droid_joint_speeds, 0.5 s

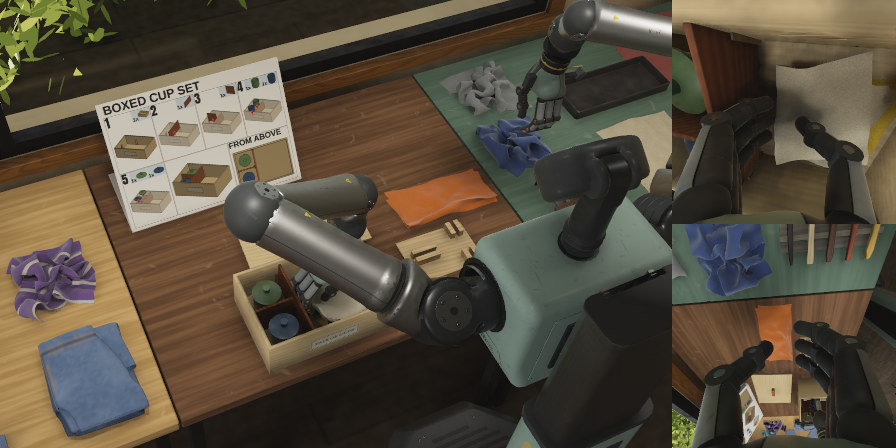R joints 142 44 -129 108 -72 37 -32, 501 -251 245, 0 14 -99, -100 -1 0, 24, tips 0 -22 145, 23 20 146, 0 20 146, -23 20 147. L joints 124 47 -137 137 -73 -1 -99, 368 316 46, 0 23 -97, 1 -97 -23, 25, tips 0 22 145, 23 -21 147, 0 -21 147, -23 -21 147. Torso joints 612. Base. Camera -522 776 1554, 55 -30 -78, -42 -91 5

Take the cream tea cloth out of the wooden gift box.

[0.00, 0.00, 0.00, 0.00, 0.00, 0.00, 0.00, 0.81, 0.000, 0.000, 0.000, 0.000, 0.000, 0.000, 0.000, 0.000, 0.000, 0.000, 0.000, 0.000, -0.04, -0.01, -0.01, -0.01, 0.01, -0.03, 0.00, 0.80, 0.000, 0.000, 0.000, 0.000, 0.000, 0.000, 0.000, 0.000, 0.000, 0.000, 0.000, 0.000, 0.000, 0.000, 0.000, 0.000]
